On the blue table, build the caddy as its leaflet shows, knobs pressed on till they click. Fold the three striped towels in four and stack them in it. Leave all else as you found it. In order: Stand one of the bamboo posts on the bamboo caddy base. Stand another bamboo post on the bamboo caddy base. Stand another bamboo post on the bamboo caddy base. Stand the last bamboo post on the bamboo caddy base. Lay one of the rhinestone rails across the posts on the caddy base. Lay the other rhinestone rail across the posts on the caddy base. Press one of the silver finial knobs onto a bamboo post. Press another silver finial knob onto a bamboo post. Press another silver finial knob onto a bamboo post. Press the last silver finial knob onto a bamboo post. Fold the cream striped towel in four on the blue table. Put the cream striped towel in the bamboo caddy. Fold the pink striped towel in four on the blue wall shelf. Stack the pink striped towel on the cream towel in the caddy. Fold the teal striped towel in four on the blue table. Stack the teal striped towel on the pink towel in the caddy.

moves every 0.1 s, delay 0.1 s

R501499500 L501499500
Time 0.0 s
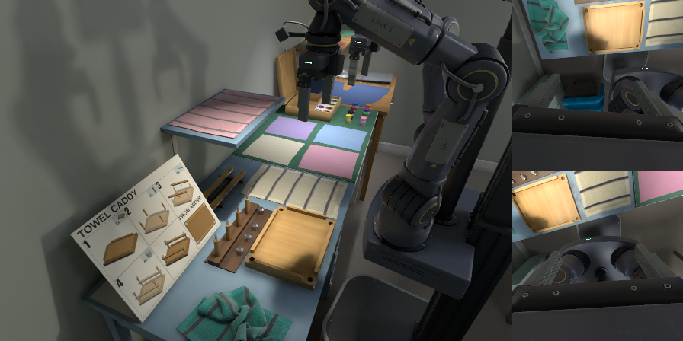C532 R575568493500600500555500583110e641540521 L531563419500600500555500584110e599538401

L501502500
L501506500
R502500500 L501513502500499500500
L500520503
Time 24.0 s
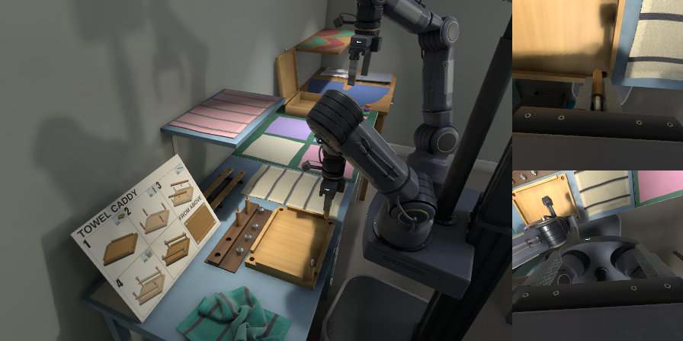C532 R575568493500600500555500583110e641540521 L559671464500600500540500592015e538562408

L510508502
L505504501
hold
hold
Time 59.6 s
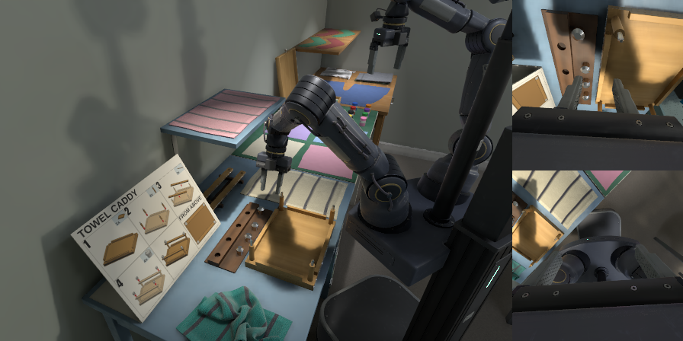C532 R603568518500600500588500547110e675540511 L509660474488595472592500461045e530560427

L500499492 B500500492
L500499492500499500500 B500500492
L500499492500498500500 B500500492
L499499492500498500500 B500500491
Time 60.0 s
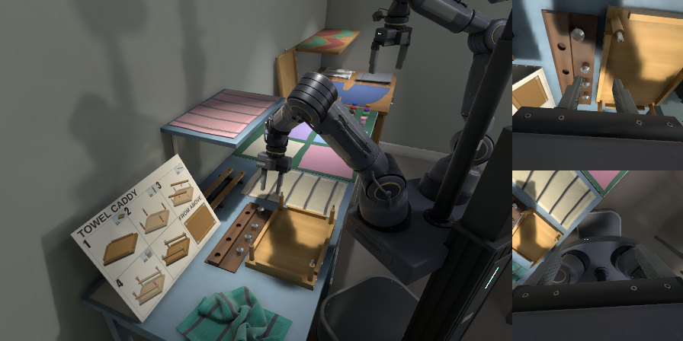C532 R605568518500600500589500545110e676540510 L510660474488595472592500461045e531559429

L499499491500498500500 B500500491
L500499491500498500500 B500500491
L500499491500498500500e502499495 B500500491
L500499492500498500500 B500500492
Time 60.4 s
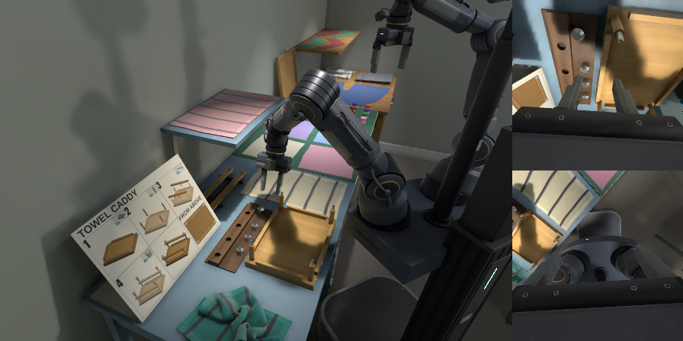C532 R607568519500600500590500543110e678540509 L510660474488595472592500462045e532557430

L499499492 B500500492
L499499493500499501500 B500500492
L500499493500498501500 B500500493
L500499493 B500500494
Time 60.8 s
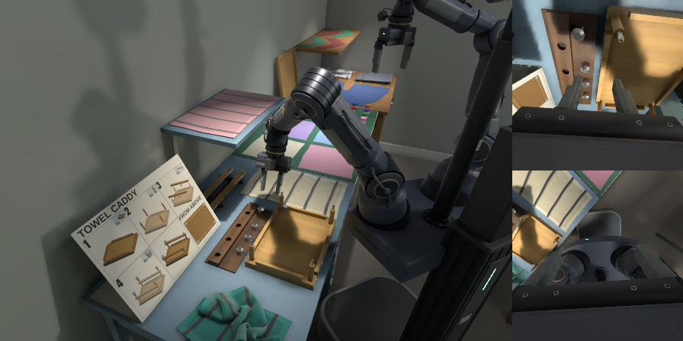C532 R608568520500600500591500541110e679540508 L509660474488595472592500461045e533557431

L500499494500499500500 B500500494
L500499495500499500500 B500500494
L500499495500499500500 B500500495
L501499495500499500500 B500500496
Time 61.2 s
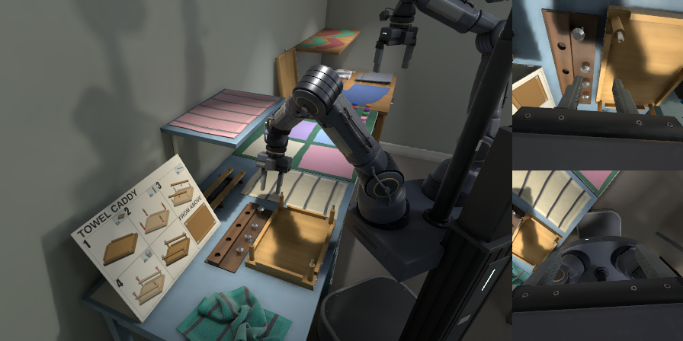C532 R610568521500600500592500539110e680540507 L509660474488595472592500461045e534556432

L501499497 B500500497
L501499498
hold
hold
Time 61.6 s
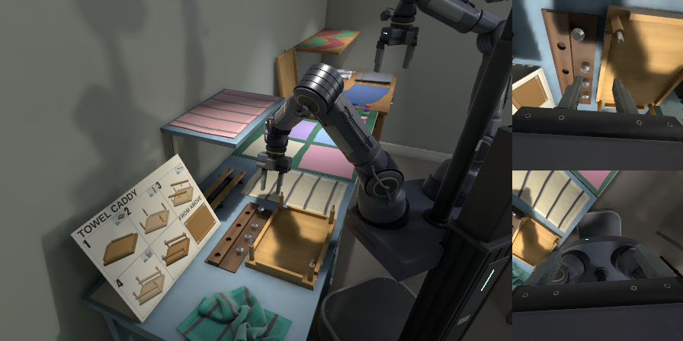C532 R610568521500600500592500538110e681540507 L510660474488595472592500461045e534555432

hold
Le497503497
Le491509490
Le486516485
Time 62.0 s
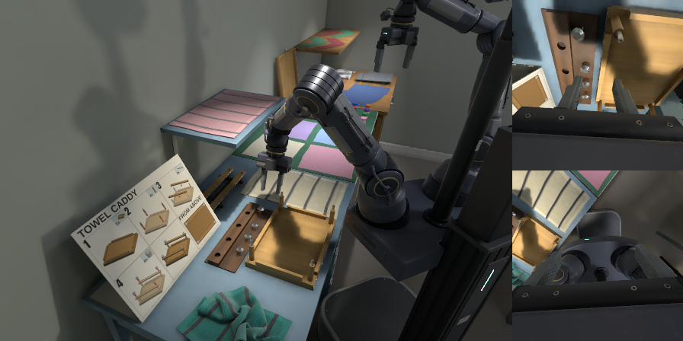C532 R610568521500600500592500538110e681540507 L510660474488595472592500461045e534556432

Le483520482
Le481523481
Le480527481
Le479531481
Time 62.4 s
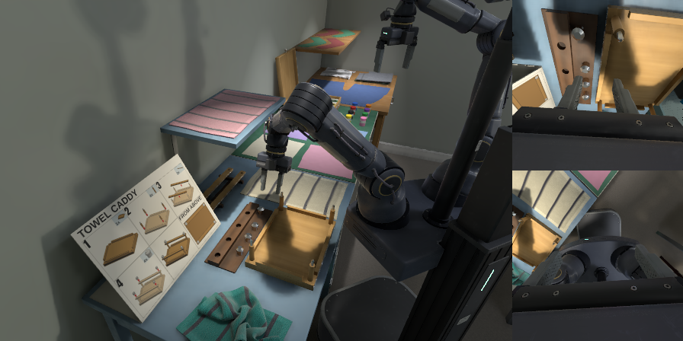C532 R610568521500600500592500538110e681540507 L510660474488595472592500461045e527563425

Le479535482
Le479538484
Le479543486
Le481544489
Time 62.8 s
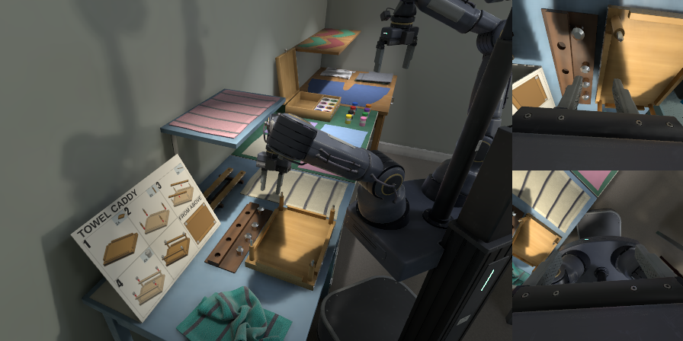C532 R610568521500600500592500538110e681540507 L510660474488595472592500461045e519578417

Le483545492
Le484547495
Le486548498
Le488549501
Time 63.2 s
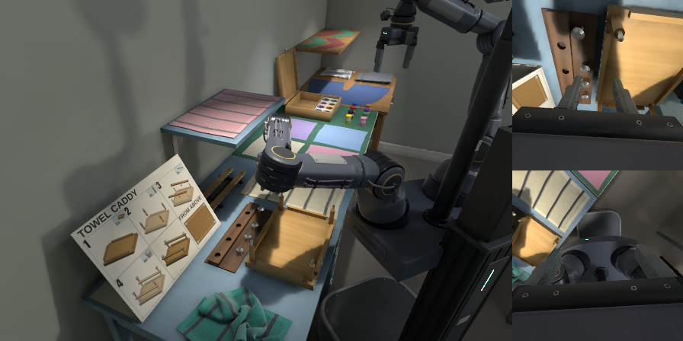C532 R610568521500600500592500538110e681540507 L509660474488595472592500461045e511597413

L501499499e491545504
Le495528504
hold
hold
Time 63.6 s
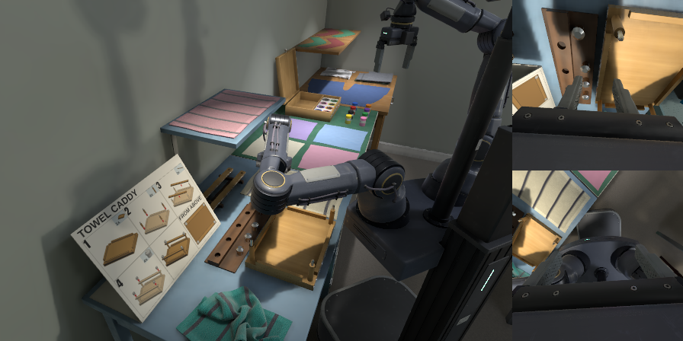C532 R610568521500600500592500538110e681540507 L509660474488595472592500461045e507615413

L496503503501501503500e501492499
L490507507503503507500e503482499
L484511511504505510500e503477499
L479514514505505511500e503476502
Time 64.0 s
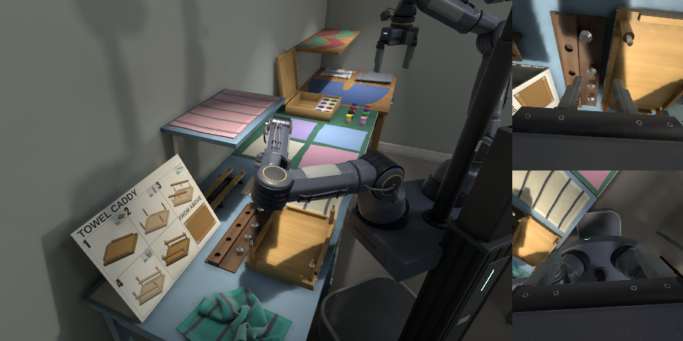C532 R610568521500600500592500538110e681541507 L506662476481595474591507459045e508612413

L476518515505505511500e501483504
L476520514505504509500e499498504
L476523513504503507500e496511505
L475526513503502506500e495517506
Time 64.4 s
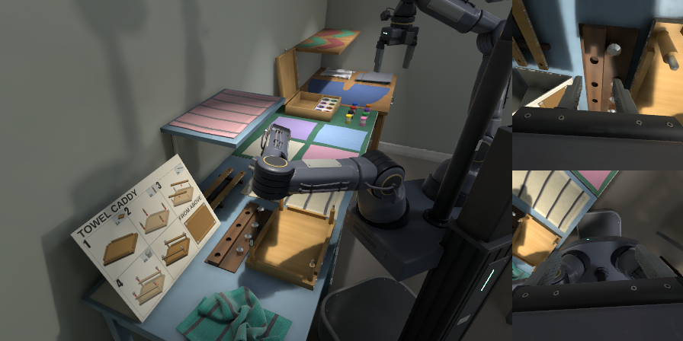C532 R610568521500600500592500538110e681540507 L496671482466592482586522454045e508605415

L479522511503501505500e496516506
L485516507502501504500e497513504
L493508503
hold
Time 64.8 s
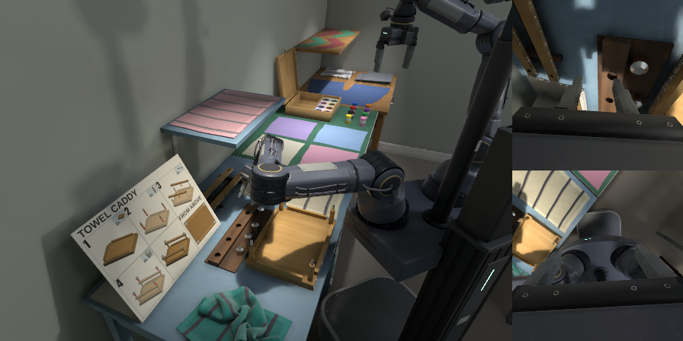C532 R610568521500600500592500538110e681541507 L487679486460591485583529453045e506612418

hold
L501499500
hold
Le499518499
Re499500500 Le500534496
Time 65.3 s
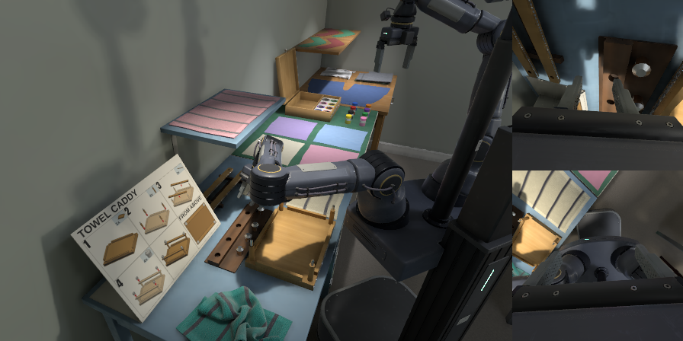C532 R610568521500600500592500538110e681540507 L487680486460590485583529453045e506613418

Le501541496
Le502542500
Le504541501
Le505540503
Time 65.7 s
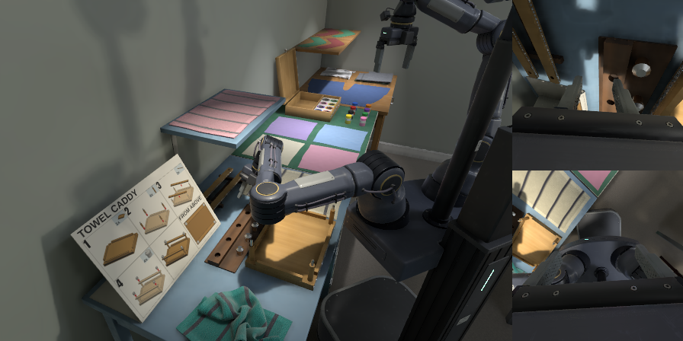C532 R610568521500600500592500538110e681541507 L487680486460591486583529453045e506628417

Le506537506
Le506532506
hold
hold
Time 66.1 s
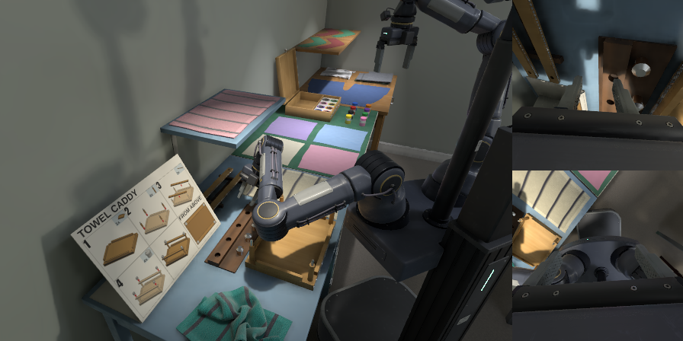C532 R610568521500600500592500538110e681540507 L487680486460591486583529453045e509644418

hold
L494503503500500499503e497492502
L486507506499499498505e494484505
L478510510498499497500e492479508
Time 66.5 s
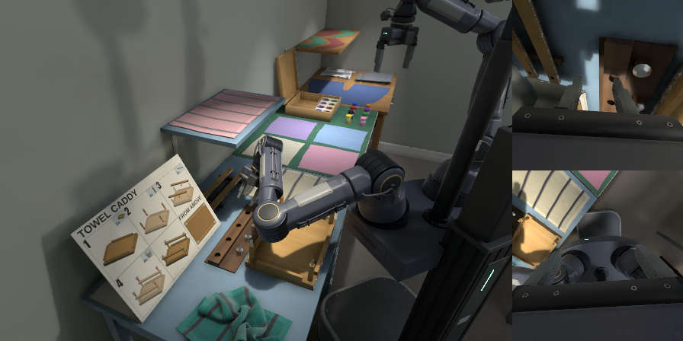C532 R610568521500600500592500538110e681540507 L486681486461591485584529453045e509644419

L473511513498499496500e491475513
L471509513498498496500e491477518
L472506513498498495500
L477503511499499495500
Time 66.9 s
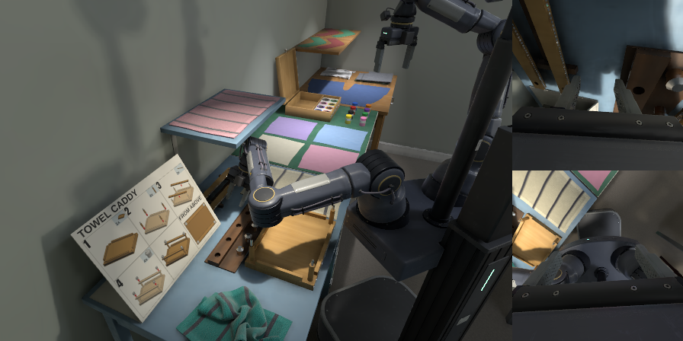C532 R610568521500600500592500538110e681540507 L474685491466592481586522454050e505634425

L482502508499499496500
L490500504
hold
hold
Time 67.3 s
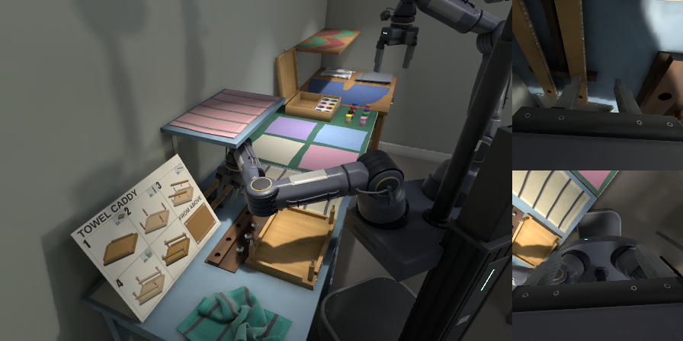C532 R610568521500600500592500538110e681540507 L466687495472594479588516455050e503633432

hold
hold
hold
L502499500
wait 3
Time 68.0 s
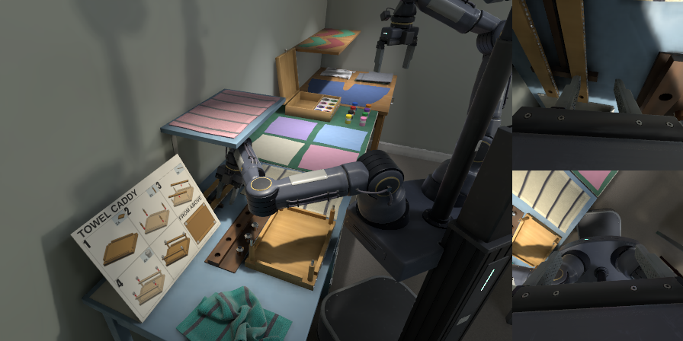C532 R610568521500600500592500538110e681540507 L466687495472594479588517455050e503633432

Le501508502
Le503520503
Le505527504
Le506529506
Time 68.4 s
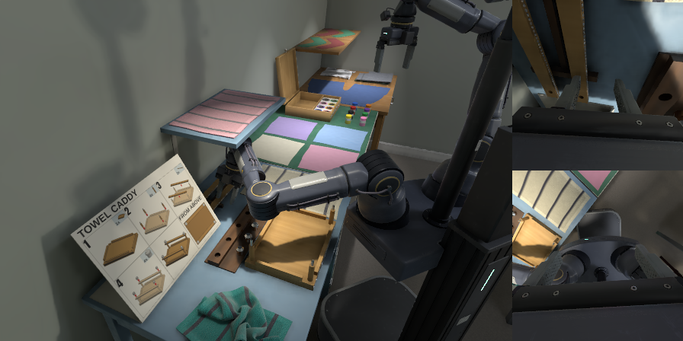C532 R610568521500600500592500538110e681540507 L466687495472594479588517455050e504637432

Le506525506
hold
hold
L496500504498499497500e496491510
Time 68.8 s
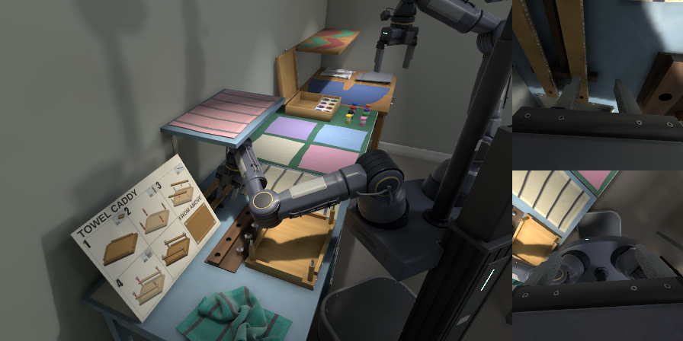C532 R610568521500600500592500538110e681540507 L466687495472594479588517455050e506646434

L491502510497498494500e494483518
L489503513497497493500e493480527
L490504512497497492500e495482528
L492508508497497493500e498488523
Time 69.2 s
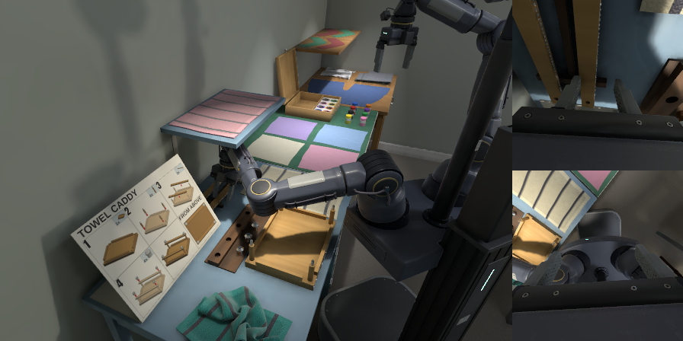C532 R610568521500600500592500538110e681540507 L462688499481595475590507458050e504640441

L495512505498498495500e500496516
L498513502e500501509
hold
hold
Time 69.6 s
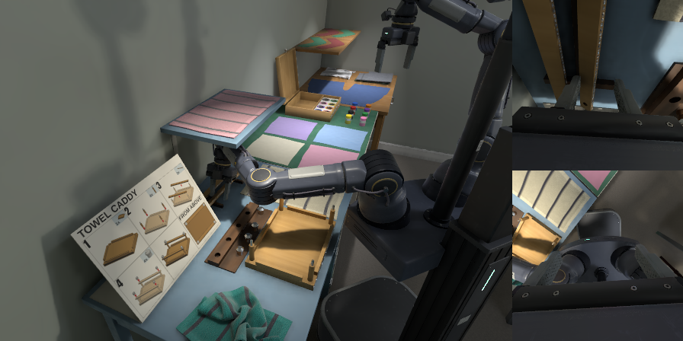C532 R611568521500600500592500538110e681540507 L459688501485595473592503461050e503635448

L502506498499500498500
hold
hold
hold
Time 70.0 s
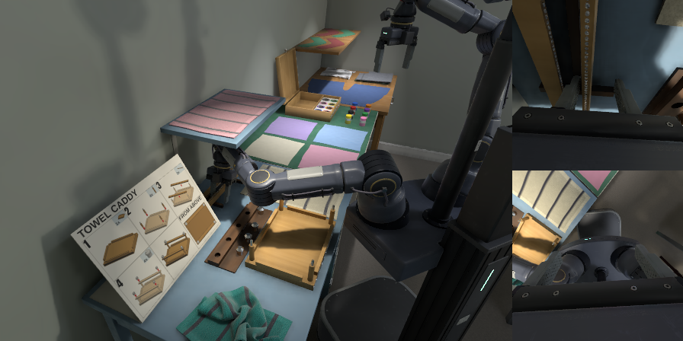C532 R610568521500600500592500538110e681540507 L460691501488595471592500460050e503637448

hold
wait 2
Le501504501
Le503513503
Le505520504
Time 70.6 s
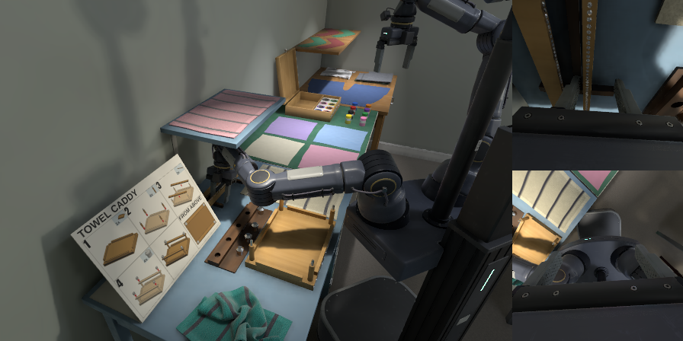C532 R610568521500600500592500538110e681540507 L460691501488595471592500460050e503637448

Le506522505
Le506518505
hold
hold
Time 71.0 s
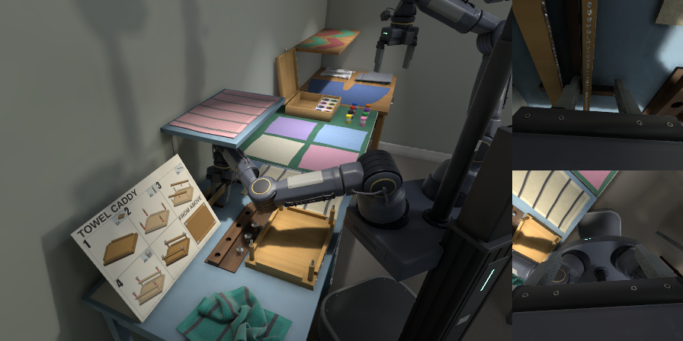C532 R610568521500600500592500538110e681540507 L460691501488595472592500460050e506646450

hold
hold
L501496500
L501492500
L501489500e497489498
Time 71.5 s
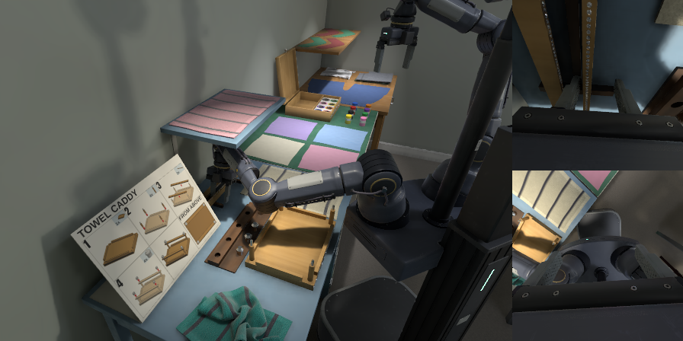C532 R610568521500600500592500538110e681540507 L460691501488595471592500460050e506646450

L501488500e496486498
L500489499e497488498
L500491499e498491499
Le499494498
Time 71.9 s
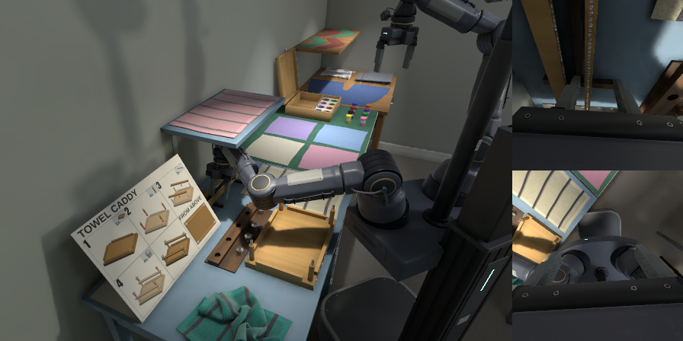C532 R610568521500600500592500538110e681540507 L460687501488595471592500460050e504641450

L501497500
hold
hold
L502499499
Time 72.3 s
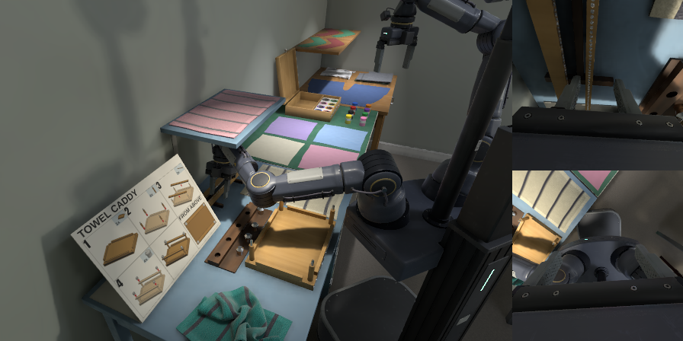C532 R610568521500600500592500538110e681540507 L460685501488595471592500460050e504639450

L504499498e499497497
L506499497e499495493
L508498496e499495491
L508499496e499496493
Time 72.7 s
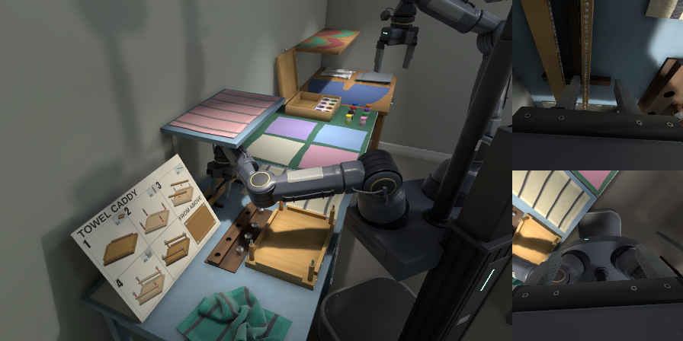C532 R610568521500600500592500538110e681540507 L461686501487595471592500460050e503638448

L508499497e499496494
L506499497e499494494
L505499498e499494496
hold
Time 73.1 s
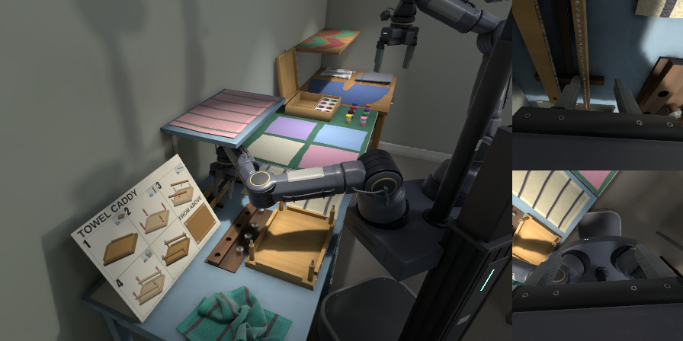C532 R610568521500600500592500538110e681540507 L464686499487595471592500460050e503636445

hold
hold
L499499501500500500497
L497500502500500500490e499494504
L494501503e499491505
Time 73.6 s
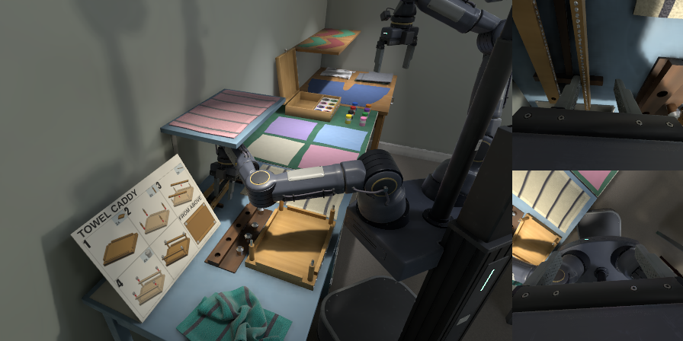C532 R610568521500600500592500538110e681540507 L464686499488595471592500460050e503635445

L493501503500500500486e499492507
L493501502e500495506
L495501502e500494504
L498500501
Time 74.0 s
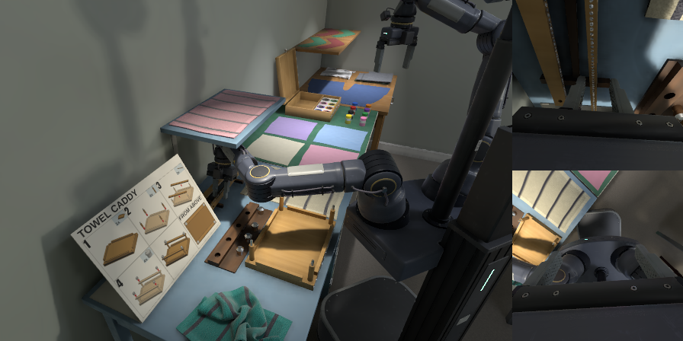C532 R610568521500600500592500538110e681540507 L461687501488595471592500460036e502632447

hold
hold
L501499500501500500464
hold
L501499499
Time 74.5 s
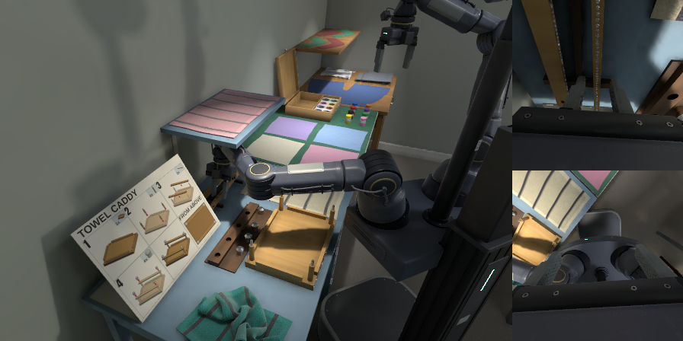C532 R610568521500600500592500538110e681540507 L460687501488595472592500460036e502631448

hold
hold
hold
hold
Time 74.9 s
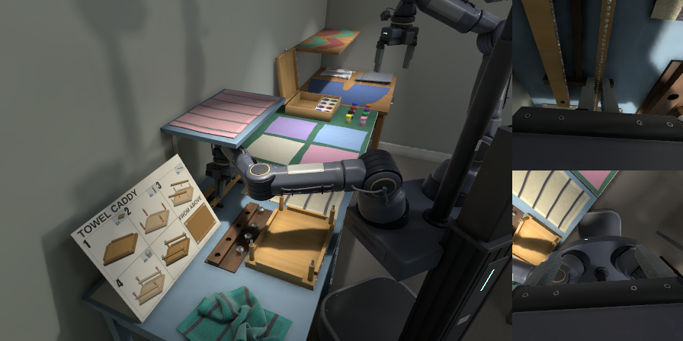C532 R610568521500600500592500538110e681540507 L460687501488595472592500460009e502631448

hold
L501498500501500503500
L501498500502500506500
L501498500504500509500
L500498500505500511500
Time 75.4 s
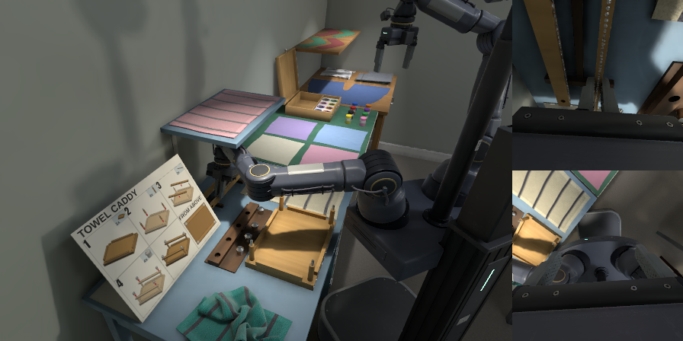C532 R610568521500600500592500538110e681540507 L460687501484595473592504460009e502631446

L500498499505500512500
L500498500506500513500
L500498500506500513500e502506482
L500498500506500513500
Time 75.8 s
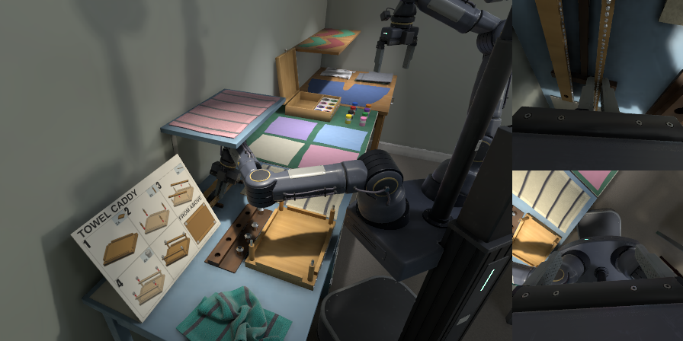C532 R610568521500600500592500538110e681540507 L460687501467593481589523461009e502631438

L500499500506500513500
L500499500505500512500
L501499500505500512500
L501500499506500512500
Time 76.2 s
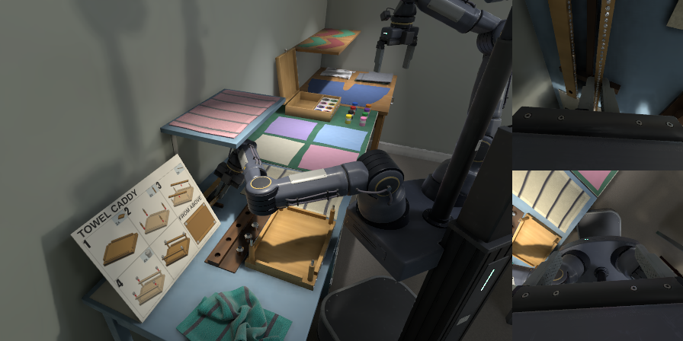C532 R610568521500600500592500538110e681540507 L459687502451586488583543464009e503633432

L501500499505500510500
L501499499503500507500
hold
L501499500501500501500
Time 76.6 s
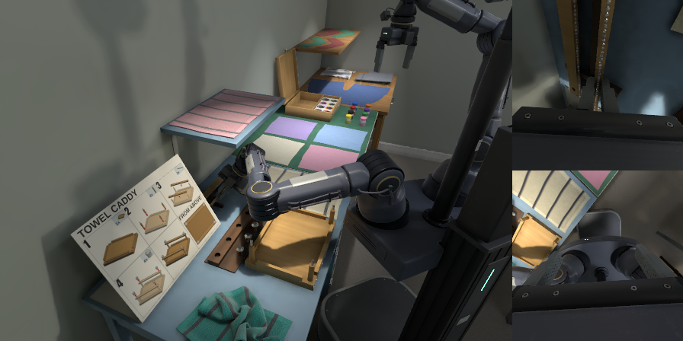C532 R610568521500600500592500538110e681540507 L459687501439579493576556467009e504634428

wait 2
L501498500500500500510
hold
L501498499500500501517
hold
